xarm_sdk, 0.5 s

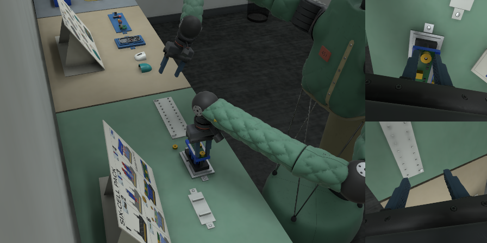R 706 -332 960, 41 -6 -91, 90 -12 42, 64. L 773 71 881, 0 1 -100, 99 -17 0, 27. Base. Camera 1331 958 1886, -36 -68 -64, -89 46 2
right.set_servo_cartesian([705.9, -332.0, 960.4, 155.3, 0.0, 82.4])
right.set_gripper_position(496)
left.set_servo_cartesian([773.0, 71.4, 881.1, 180.0, -0.3, 80.1])
left.set_gripper_position(207)
base.move(0.0, 0.0, 0.0)

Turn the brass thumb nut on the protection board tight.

right.set_servo_cartesian([706.1, -331.8, 960.0, 155.3, 0.0, 82.4])
left.set_servo_cartesian([772.4, 71.6, 880.9, 179.8, -0.1, 141.4])
base.move(0.0, 0.1, 0.0)
